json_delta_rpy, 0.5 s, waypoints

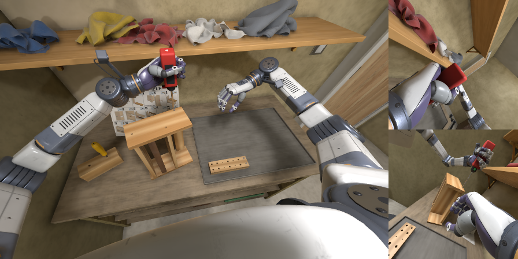R 518 -265 312, -20 39 -90, 2 92 39, 30, tips 15 24 124, 21 69 125, 4 69 126, -12 70 122, -28 72 109. L 524 -83 520, -41 -91 9, -91 40 -10, 0, tips 21 -41 119, 21 -54 120, 6 -43 118, -11 -42 111, -28 -60 110. Base. Head -14 52. Camera 119 -18 737, 60 -15 -79, -24 -97 0

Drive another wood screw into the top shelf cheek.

{"right": {"position": {"x": 2.8, "y": 0.3, "z": -1.3}, "rotation": {"roll": -0.2, "pitch": -0.1, "yaw": 0.0}, "thumb": {"thumb_x": 0.1, "thumb_y": 0.1, "thumb_z": 0.0}, "index": {"index_x": 0.7, "index_y": 0.4, "index_z": 0.0}, "middle": {"middle_x": 0.2, "middle_y": 0.5, "middle_z": 0.0}, "ring": {"ring_x": 0.0, "ring_y": -0.2, "ring_z": 0.0}, "little": {"little_x": 0.3, "little_y": 0.4, "little_z": -0.3}}, "left": {"position": {"x": 3.9, "y": 0.6, "z": -12.4}, "rotation": {"roll": -1.5, "pitch": 1.5, "yaw": 0.1}, "thumb": {"thumb_x": -0.4, "thumb_y": -38.1, "thumb_z": -24.7}, "index": {"index_x": -0.9, "index_y": 19.7, "index_z": -8.3}, "middle": {"middle_x": -0.4, "middle_y": 2.4, "middle_z": -1.1}, "ring": {"ring_x": 0.2, "ring_y": 1.2, "ring_z": -0.8}, "little": {"little_x": 5.0, "little_y": 3.8, "little_z": -0.9}}, "base": {"forward": 0.0, "left": 0.2, "turn_left": 0.0}, "head": {"pan": 0.1, "tilt": 0.0}}
